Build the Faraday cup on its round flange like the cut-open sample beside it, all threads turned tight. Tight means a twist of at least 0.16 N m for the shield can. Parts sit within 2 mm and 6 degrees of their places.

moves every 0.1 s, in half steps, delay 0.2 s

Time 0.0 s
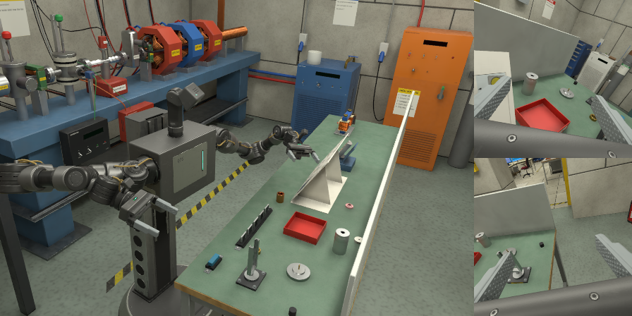C526 R459668482591529470469499405110e334655514 L591691643520507402403486480110e537727734

hold
R500498500 L500496500
R500490500e500490500 L500490500e500490500
R500480500e500478500 L500480500e500480500
R500470500e500468500 L500470500e498470501
R500460500e500462500 L500460500e500462500
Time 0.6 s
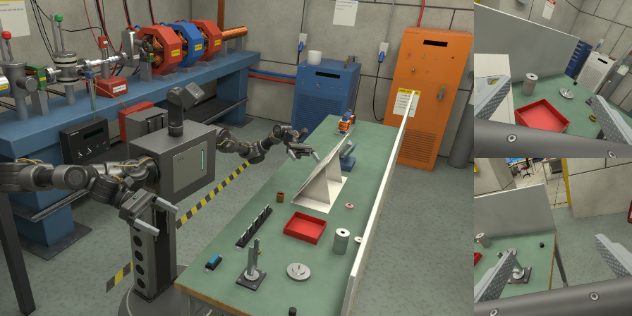C526 R459666482591529470469499405110e334653514 L591688643520507402403487480110e537725734

R500452500e500458500 L500452500e502456501
R500450500e500456500 L500450500e504454501
R500452500e500456500 L500452500e502456501
R500460500e500460500 L500460500e498460501
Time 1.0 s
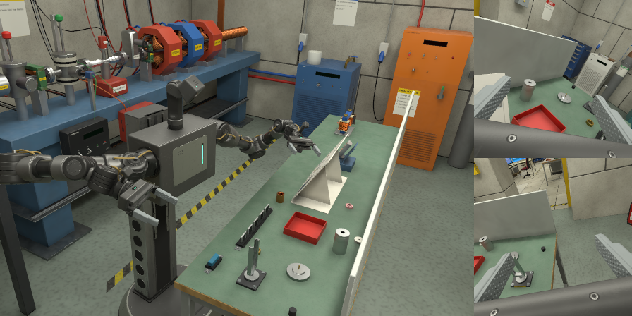C526 R459657482591529470469499405110e334644514 L591679643520507402403486479110e538716734

R500462500e500460500 L500462500e498460501
R500458500e500460500 L500460500e500460500
R500460500e500460500 L500460500e500462500
R500462500e500462500 L498462501e499462498
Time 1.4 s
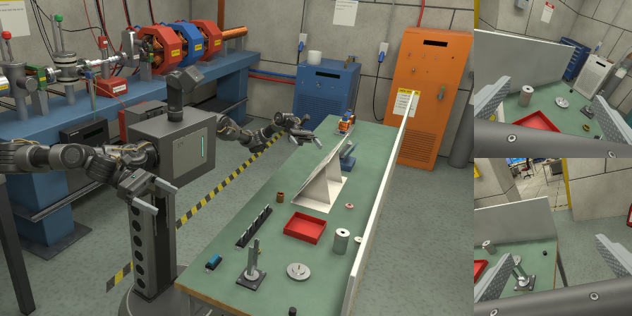C526 R459646482591529470469499405110e334635514 L591669643520507402403486480110e538707734

R500460500e500460500 L500458500e500460500
R500460500e500460500 L500458500e500460500
R500460500e500460500 L500460500e500460500
R500462500e500460500 L500462500e498462499
